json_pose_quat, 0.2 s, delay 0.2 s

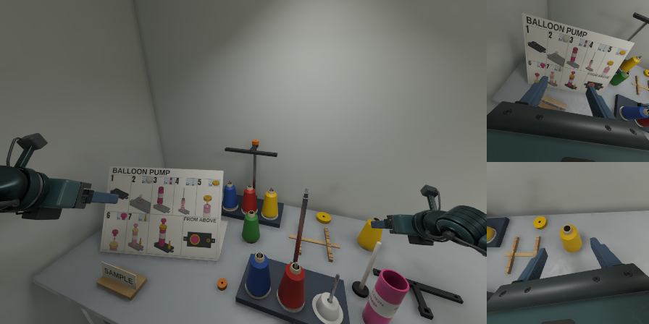R 514 -492 152, 72 -13 -68, -17 -98 0, 83. L 503 294 311, 75 -16 -64, -21 -98 1, 74. Base. Head -5 24. Camera 121 -8 559, 91 -8 -41, -9 -100 0
{"right": {"position": [0.514, -0.492, 0.152], "rotation": [0.034, 0.914, -0.080, 0.396], "gripper": 0.083}, "left": {"position": [0.503, 0.294, 0.311], "rotation": [0.047, 0.901, -0.094, 0.422], "gripper": 0.074}, "base": [0.000, 0.000, 0.000], "head": [-0.090, 0.424]}

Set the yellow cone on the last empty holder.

{"right": {"position": [0.536, -0.498, 0.123], "rotation": [0.031, 0.914, -0.082, 0.396]}}
